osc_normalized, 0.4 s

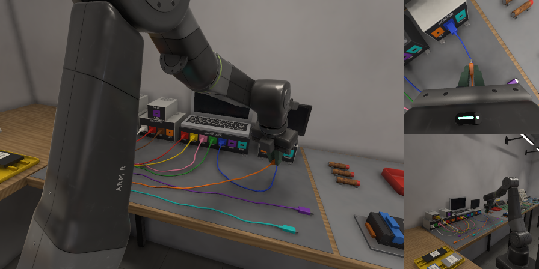R 627 -132 79, 42 -10 -90, -23 -97 0, 10. Base. Camera 27 -227 392, 79 46 -40, 53 -85 6

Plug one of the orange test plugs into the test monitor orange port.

[0.285, 0.177, 0.001, -0.002, -0.006, 0.461, 1.00, 0.000, 0.000, 0.000]
